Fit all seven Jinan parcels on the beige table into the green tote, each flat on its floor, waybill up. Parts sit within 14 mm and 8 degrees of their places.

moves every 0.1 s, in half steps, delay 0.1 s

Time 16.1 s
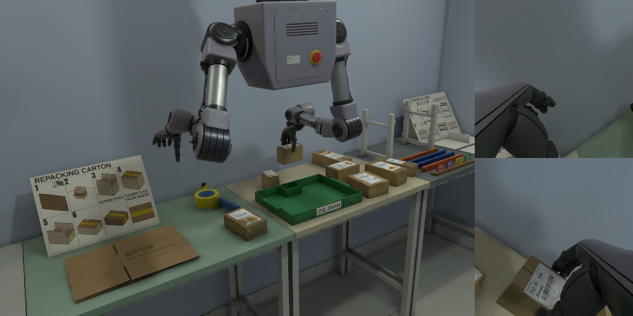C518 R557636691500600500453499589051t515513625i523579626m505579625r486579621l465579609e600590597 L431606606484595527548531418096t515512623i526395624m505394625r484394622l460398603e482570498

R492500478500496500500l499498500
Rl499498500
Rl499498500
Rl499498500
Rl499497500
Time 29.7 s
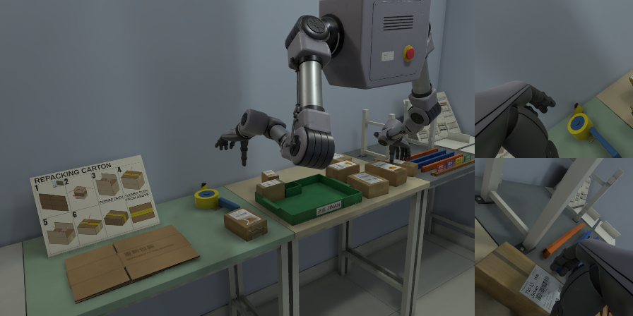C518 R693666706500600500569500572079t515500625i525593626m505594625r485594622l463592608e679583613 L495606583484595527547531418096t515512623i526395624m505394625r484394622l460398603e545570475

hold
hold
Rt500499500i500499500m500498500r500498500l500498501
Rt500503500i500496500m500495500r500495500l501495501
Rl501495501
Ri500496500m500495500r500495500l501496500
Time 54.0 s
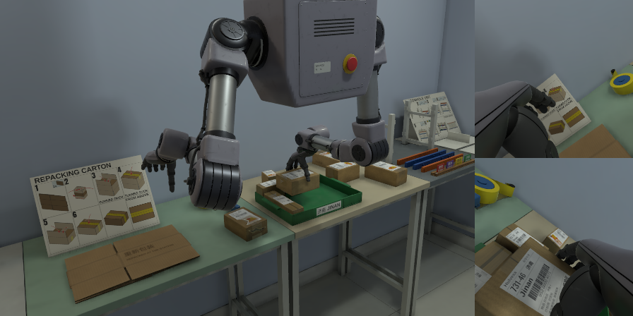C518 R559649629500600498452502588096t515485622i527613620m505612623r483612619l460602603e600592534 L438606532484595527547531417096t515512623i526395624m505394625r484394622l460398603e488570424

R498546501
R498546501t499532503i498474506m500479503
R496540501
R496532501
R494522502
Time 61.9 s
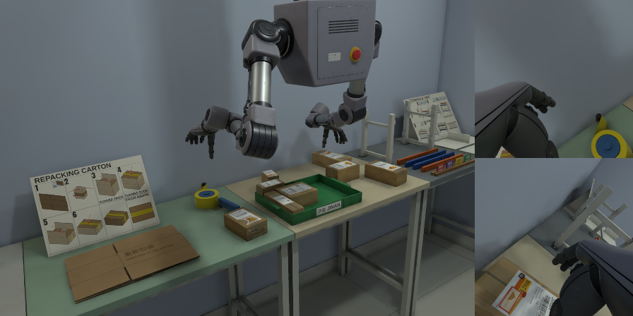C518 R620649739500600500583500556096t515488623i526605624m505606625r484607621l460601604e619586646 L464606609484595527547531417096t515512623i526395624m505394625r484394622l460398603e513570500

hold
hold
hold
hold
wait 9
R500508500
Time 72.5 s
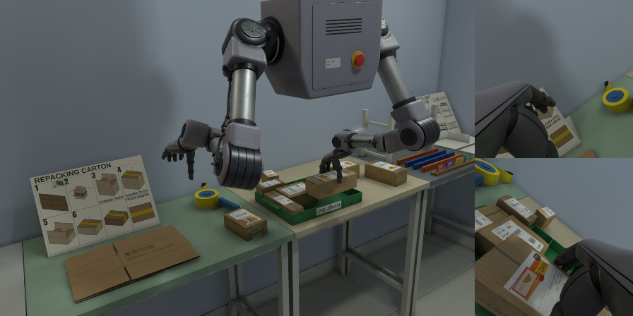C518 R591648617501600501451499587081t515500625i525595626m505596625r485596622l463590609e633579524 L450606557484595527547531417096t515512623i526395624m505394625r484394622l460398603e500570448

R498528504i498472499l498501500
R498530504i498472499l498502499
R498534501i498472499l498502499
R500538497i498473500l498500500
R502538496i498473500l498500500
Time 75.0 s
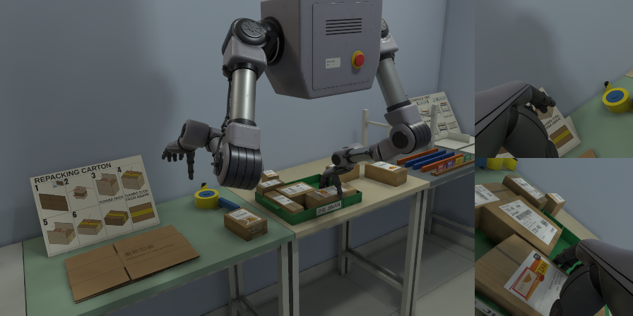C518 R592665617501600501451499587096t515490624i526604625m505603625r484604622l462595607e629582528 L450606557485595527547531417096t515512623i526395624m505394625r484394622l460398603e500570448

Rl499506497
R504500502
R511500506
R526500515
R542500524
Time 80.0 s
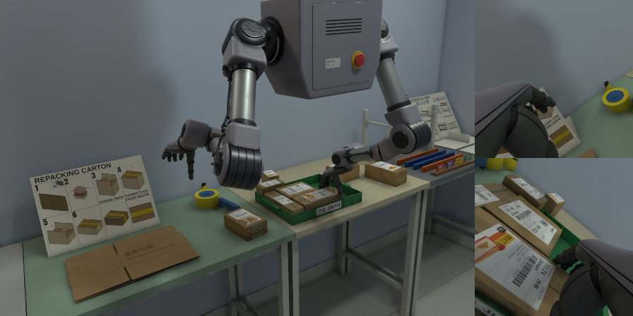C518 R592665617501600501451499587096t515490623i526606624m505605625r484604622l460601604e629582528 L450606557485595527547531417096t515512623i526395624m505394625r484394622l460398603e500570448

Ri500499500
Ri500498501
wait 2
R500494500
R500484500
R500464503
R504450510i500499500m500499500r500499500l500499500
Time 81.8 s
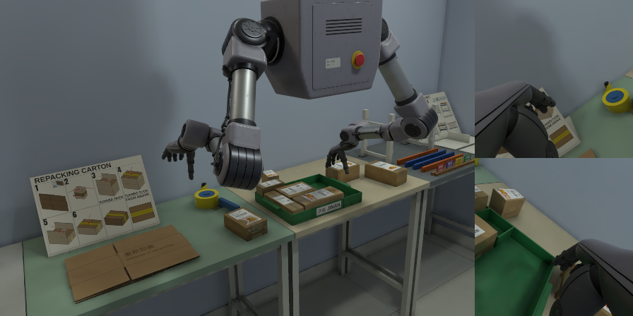C518 R607651654500600500450500587096t515488623i526604625m505606625r484606622l460602603e650579562 L450606557485595527547531417096t515512623i526395624m505394625r484394622l460398603e500570448

R545498607
R545498607
R540498598
R534498582
R526500557
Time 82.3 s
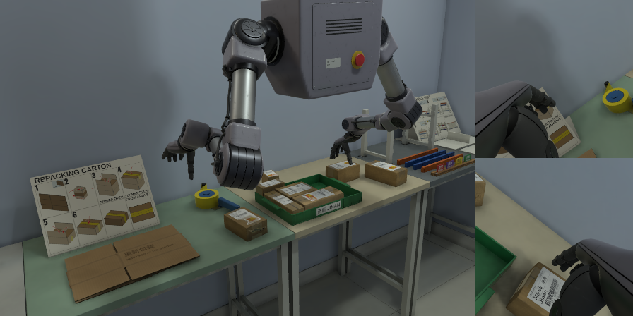C518 R619651682500600500450500586096t515488623i526604625m505606625r484606622l460602603e647577586 L450606557484595527547531417096t515512623i526395624m505394625r484394622l460398603e500570448

R515500535
R506502516
hold
R500500500
hold
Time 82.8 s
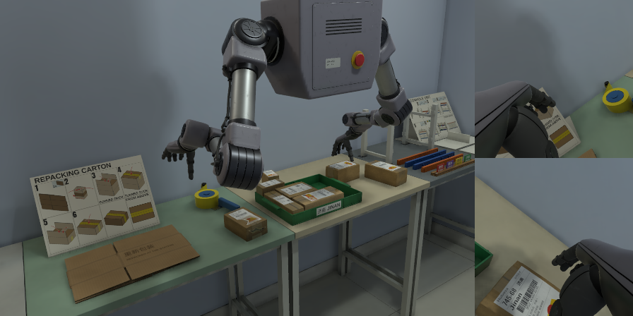C518 R622651691500600500450500586096t515488623i526604625m505606625r484606622l460602603e643576594 L450606557484595527547531417096t515512623i526395624m505394625r484394622l460398603e500570448

R500500500
R500506500
R500512500
R500524500
R500534500
R500542500
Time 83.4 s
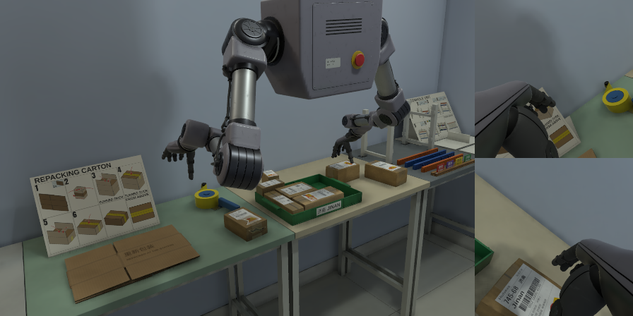C518 R622654691500600500450500587096t515488623i526604625m505606625r484606622l460602603e642576595 L450606557484595527547531417096t515512623i526395624m505394625r484394622l460398603e500570448

R500542500
R500538500
R500528500
R500518500
R500510500
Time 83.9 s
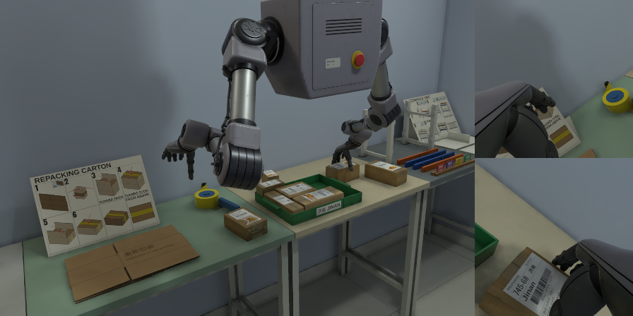C518 R622664691500600500450500586096t515488623i526604625m505606625r484606622l460602603e635578599 L450606557484595527547531417096t515512623i526395624m505394625r484394622l460398603e500570448

hold
hold
hold
Rt500508502i500496501m500497500r500496500l501498502
Rt500509502i500495501m500495500r500495500l501497502
Rt500508501i500499500r500495500
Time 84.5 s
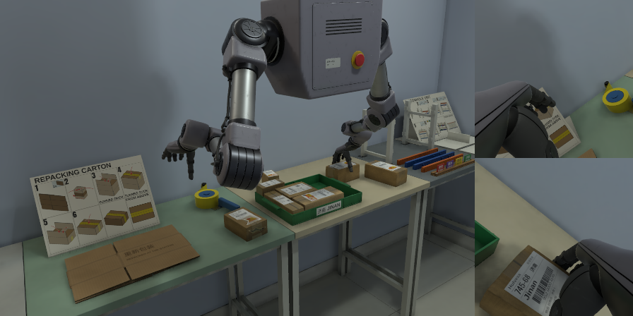C518 R622664691500600500450500587096t515492624i525601626m505604625r484604622l460601603e634578599 L450606557485595527547531417096t515512623i526395624m505394625r484394622l460398603e500570448

Rt500501500i500503499m500495500r500495500
Rm500495500r500495500
Rm500495500r500495500
Rm500495500r500495500l499503499
Rm500495500r500495500
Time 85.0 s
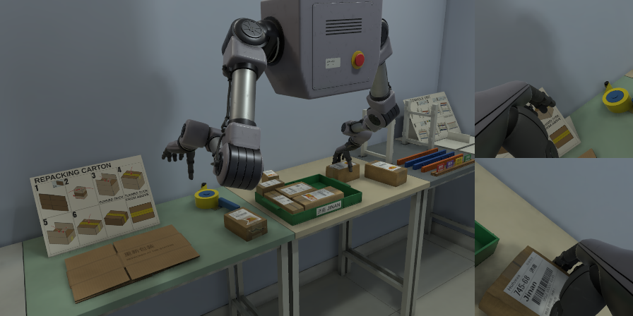C518 R622664691500600500450500587091t515493624i526602626m505596625r485596622l461599605e634578599 L450606557485595527547531417096t515512623i526395624m505394625r484394622l460398603e500570448

Rm500495500r500495500
Rt500509502i500499501m500499500r500499500l500499501
Rt500528503i499490503m500495500l500498501
Rt501545499i499481503m500490499r500499500
R500498500t502548496i499479503m500486499r501491501
R498492501t502545496i499478503m500483499
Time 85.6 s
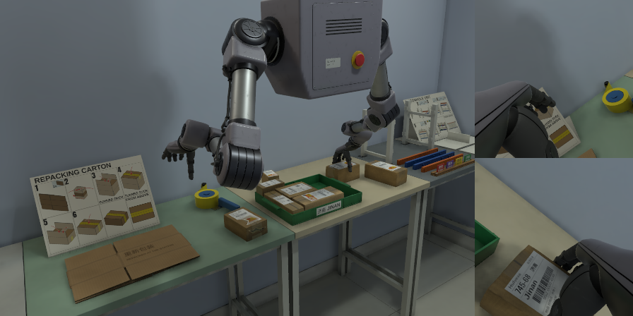C518 R622664691500600500450500587084t515498625i525599626m505596625r485596621l461599605e634578599 L450606557485595527547531417096t515512623i526395624m505394625r484394622l460398603e500570448

R498476501t503543496
R501452502
R502430499t503544496
R496410495
R487412485
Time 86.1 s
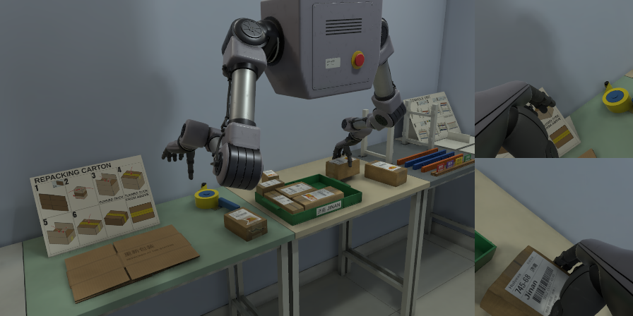C518 R622656690500600500450500587083t515499625i525598627m505595625r485595622l461599605e640577595 L450606557485595527547531417096t515512623i526395624m505394625r484394622l460398603e500570448

R472430468
R456456446
R440478428
R433492417
R429498413498502501500
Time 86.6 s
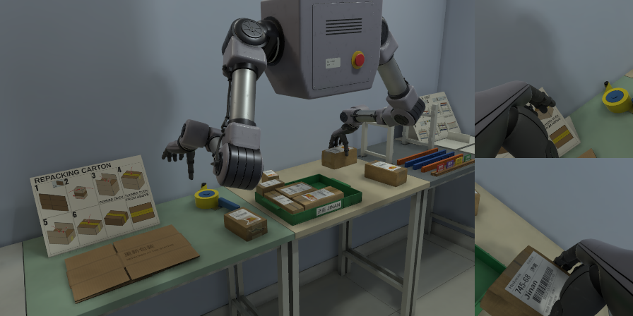C518 R614641680500600501450500587083t515499625i525598627m505595625r485595622l461599605e651575584 L450606557485595527547531417096t515512623i526395624m505394625r484394622l460398603e500570448

R428498414
R428500414
R435500419
R440500425500500500500
R453498443
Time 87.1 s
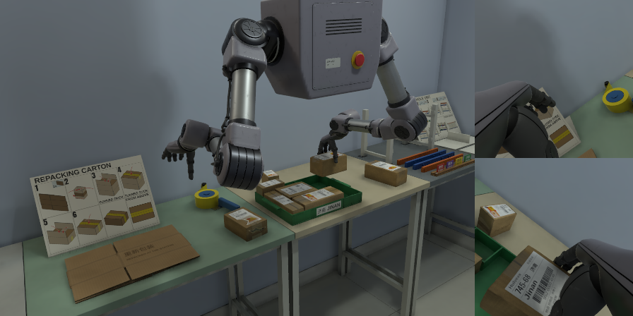C518 R596641658500600500451500587083t515499625i525598627m505595625r485595622l461599605e643583564 L450606557484595527547531417096t515512623i526395624m505394625r484394622l460398603e500570449

R467498462
R484498482
R495498494
hold
hold
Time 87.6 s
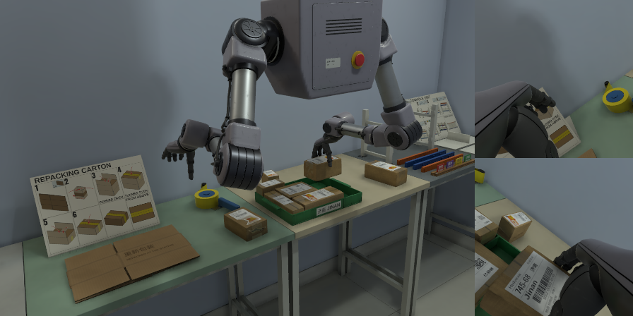C518 R588641649500600500451500587083t515499625i525598627m505595625r485595622l461599605e635587554 L450606557484595527547531417096t515512623i526395624m505394625r484394622l460398603e500570448

hold
R500498500500502500500
hold
R500500500
R501506502
R501514502
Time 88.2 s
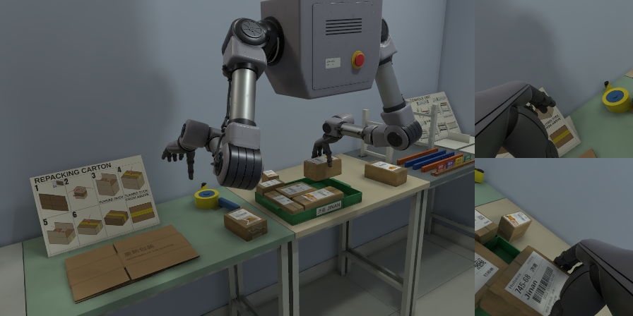C518 R589641648500600500452500588083t515499625i525598627m505595625r485595622l461599605e635587554 L450606557485595527547531417096t515512623i526395624m505394625r484394622l460398603e500570448

R500524500500502503500
R498530501
R499534498500500500500
R496534498
R497536497
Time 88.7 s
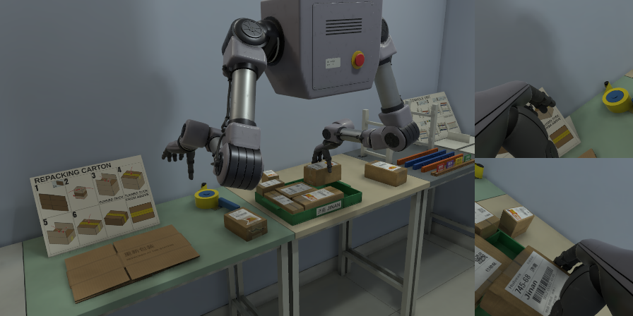C518 R588648648499600500452500588083t515499625i525598627m505595625r485595622l461599605e633588554 L450606557484595527547531417096t515512623i526395624m505394625r484394622l460398603e500570448

R500536500
R503536503
R502536509
R498530515
R491524526
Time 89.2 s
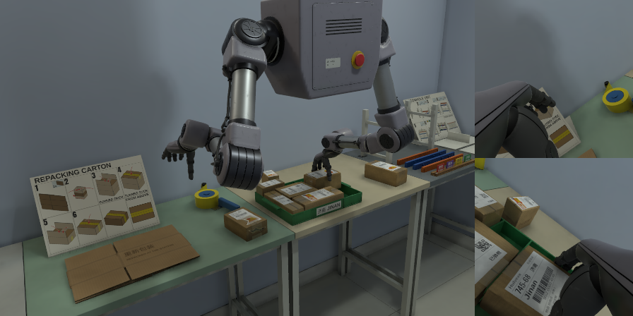C518 R588658649499600500452500588083t515499625i525598627m505595625r485595622l461599605e629589555 L450606557484595527547531417096t515512623i526395624m505394625r484394622l460398603e500570448

R482514540
R475508548
R474504546
R477504541
R482504531t504544497i499479503r500491501
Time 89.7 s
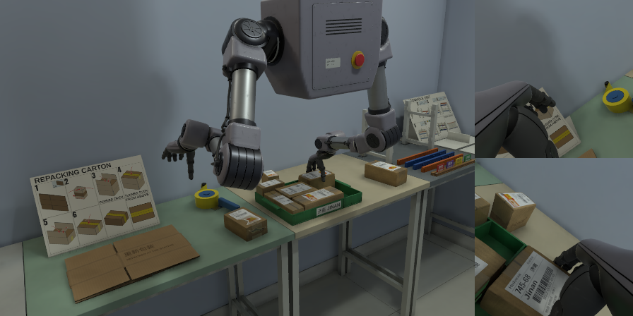C518 R583662659499600500452500588083t515499625i525598627m505595625r485595622l461599605e621591564 L450606557484595527547531417096t515512623i526395624m505394625r484394622l460398603e500570448

R487502522
R494502511
R497502505
hold
R498500501
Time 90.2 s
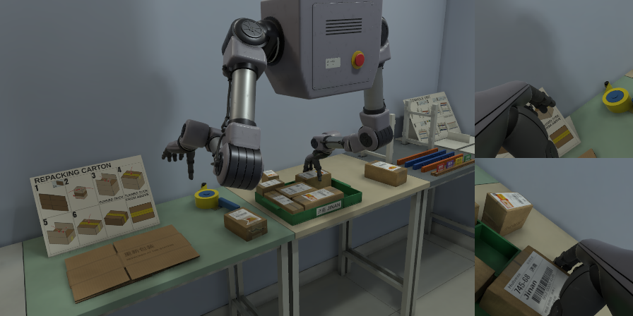C518 R581663664499600500452499588084t516498625i525599627m505594626r485594622l461599605e617591569 L450606557485595527547531417096t515512623i526395624m505394625r484394622l460398603e500570448

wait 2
R500502500t501534499i499484502m500489499r500495500
Rt500511501i500495501m500496500r500498500
Rt500499500i500501500m500501500r500501500
Ri500502499l500501500
Rt500500501i500501500m500501500r500501500
Rt500501501i500501500m500501500r500501500l500501499
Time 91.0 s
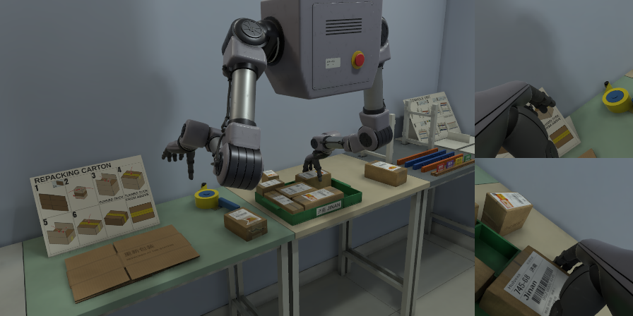C518 R581663664499600500452499588088t516494624i525599626m505596626r485595622l461599605e617591569 L450606557485595527547531417096t515512623i526395624m505394625r484394622l460398603e500570448

Rt500499500m500503500r500503500
R500500500m500503500r500503500
hold
Rt501501500
Rr500501500
Ri500498500l499503499
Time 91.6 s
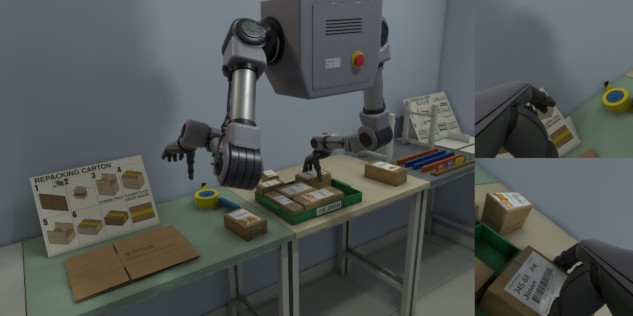C518 R581663664499600500452499588093t516492624i526602626m505599626r485599622l461597606e617591569 L450606557485595527547531417096t515512623i526395624m505394625r484394622l460398603e500570448

Rl500502499
Ri500499500
Ri500501500
Rt499499500i500502500m500502500r500502500l500501500
Ri500502500m500503500r500503500
hold
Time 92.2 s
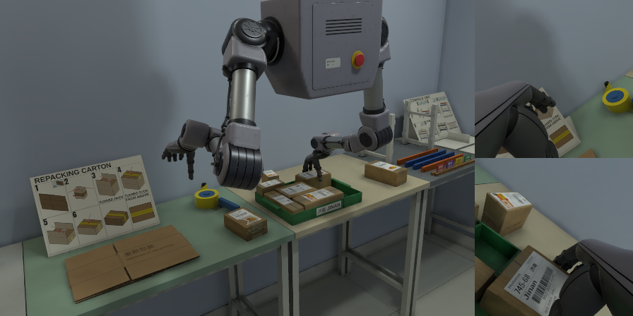C518 R581663664499600500452499588093t516492624i525601626m505599626r484600622l461599605e617591569 L450606557485595527547531417096t515512623i526395624m505394625r484394622l460398603e500570448

hold
hold
Ri500501500
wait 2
R500494500
R500484500
R503468500
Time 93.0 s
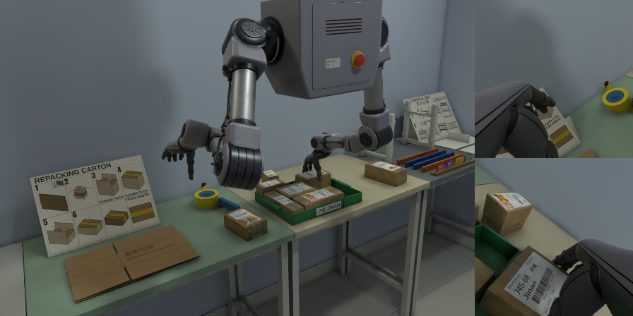C518 R581662664499600500452500588096t515491624i526603625m505602626r484602622l461598605e617591569 L450606557485595527547531417096t515512623i526395624m505394625r484394622l460398603e500570448

R507454502500504500500t500499500m500503500r500502500l500502499
R521448506500510500500
R536452508500516500500t500499500i500501500
R556468512500524500500t500497499i500503499m500502500r500503500l499503498
R570482516500532500500
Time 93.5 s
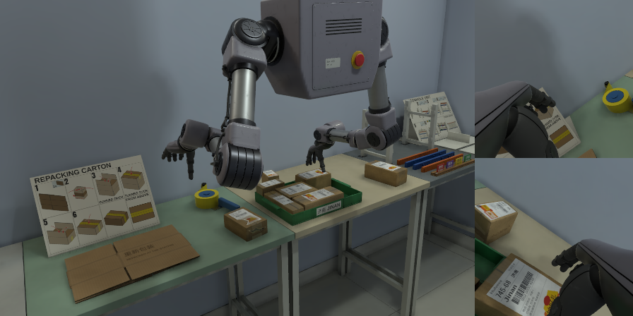C518 R586651665499600501460499592096t515490624i526603625m505604626r484604622l461600605e623590568 L450606557485595527547531417096t515512623i526395624m505394625r484394622l460398603e500570448

R578494517500536500500
R581498517500538500500
R583502516500540500500
R584502517499540498500
R582500518499538498500
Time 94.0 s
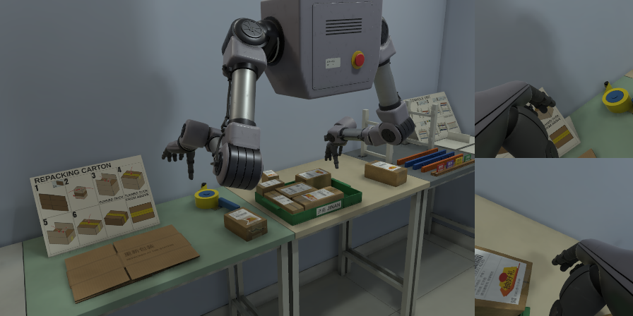C518 R607650669499600500493500600096t515488623i526605625m505606626r484607622l461599605e635587569 L450606557485595527547531417096t515512623i526395624m505394625r484394622l460398603e500570448

R582500518502538499500
R584500517502540499500
R583500516499540498500
R582500518499538498500
R584500520500538500500
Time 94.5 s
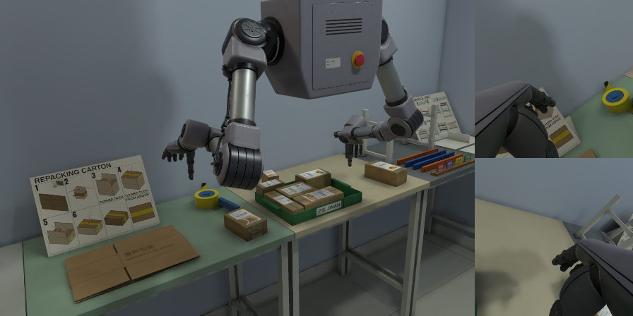C518 R628650674499600500527500596096t515487623i526605625m505606626r484607622l461599605e644582573 L450606557485595527547531417096t515512623i526395624m505394625r484394622l460398603e500570448

R582500518502538499500
R582500518500540497500
R584500517499540498500
R581498517500538500500
R584500517500538500500
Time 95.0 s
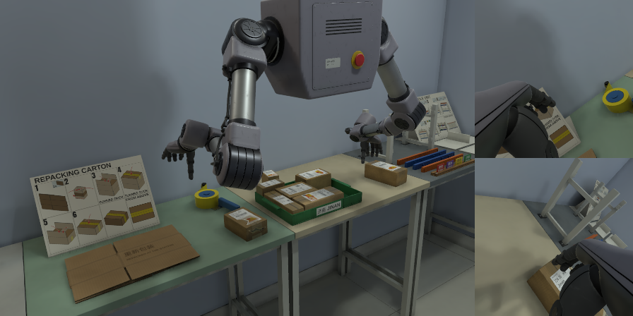C518 R650650678499600500559501581096t515487623i526605625m505606626r484607622l461599605e649577580 L450606557485595527547531417096t515512623i526395624m505394625r484394622l460398603e500570448

R581500517499536498500
R573500516499534498500
R560498514500530497500
R543500507502522499500
R528500505502512499500
